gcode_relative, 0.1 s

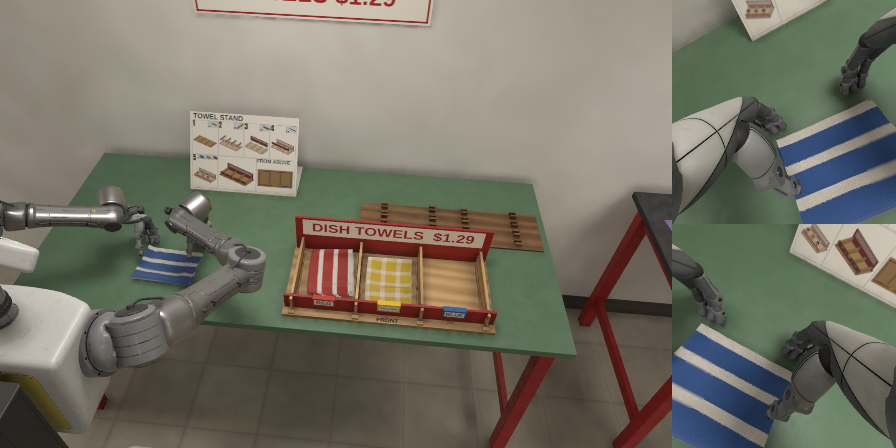R 711 -85 43, -37 21 -90, 93 0 -38, 85, tips 10 0 134, 25 102 136, 6 101 136, -11 102 131. L 705 68 43, -37 -21 -91, -93 0 38, 85, tips 10 0 134, 25 -101 135, 7 -102 135, -11 -102 131. Base. Camera -464 -684 1363, 71 7 -70, 11 -99 1

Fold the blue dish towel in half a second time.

T1 G91 G1 X0.0 Y0.0 Z0.0 A0.0 B0.0 C0.0 S84.6
T2 G91 G1 X0.6 Y-0.1 Z0.0 A0.0 B0.0 C0.0 S84.4
